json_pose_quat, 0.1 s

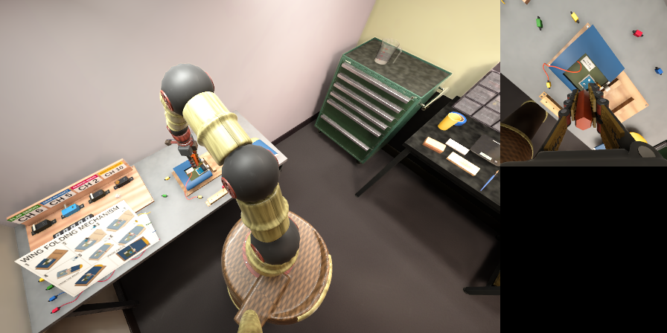R 593 -156 154, -2 -1 -100, 58 -81 -1, 21. Base. Camera 21 134 1046, 31 -42 -85, -80 -59 0
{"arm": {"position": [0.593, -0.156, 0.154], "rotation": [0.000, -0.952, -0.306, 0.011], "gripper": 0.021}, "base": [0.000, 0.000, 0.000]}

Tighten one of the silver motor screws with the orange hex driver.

{"arm": {"position": [0.590, -0.154, 0.153], "rotation": [-0.002, -0.854, -0.520, 0.011], "gripper": 0.012}}
